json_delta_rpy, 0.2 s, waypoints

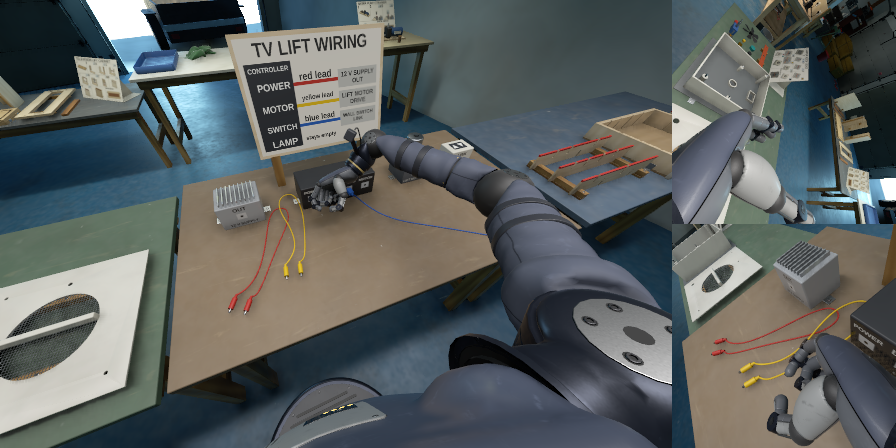R 527 -160 113, -69 45 -56, 68 66 -31, 13, tips 17 27 106, 17 67 107, 6 43 75, -10 40 66, -21 39 59. L 452 470 479, 99 10 -11, 13 -91 40, 96, tips 15 12 123, 21 -106 124, 4 -106 125, -13 -107 122, -28 -104 102. Base. Head -22 49. Camera 122 -29 563, 60 -24 -76, -37 -93 0

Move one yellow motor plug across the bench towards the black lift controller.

{"right": {"position": {"x": -15.9, "y": 39.8, "z": -24.6}, "rotation": {"roll": -2.2, "pitch": -16.5, "yaw": 18.8}, "thumb": {"thumb_x": 0.0, "thumb_y": -0.1, "thumb_z": 0.5}, "index": {"index_x": -0.5, "index_y": 0.0, "index_z": -0.1}, "middle": {"middle_x": 0.0, "middle_y": 0.0, "middle_z": 0.1}, "ring": {"ring_x": 0.8, "ring_y": 0.5, "ring_z": 0.0}, "little": {"little_x": 0.4, "little_y": 0.0, "little_z": 0.0}}, "left": {"position": {"x": -0.1, "y": -0.1, "z": 0.1}}, "base": {"forward": 0.1, "left": 0.0, "turn_left": 0.0}}
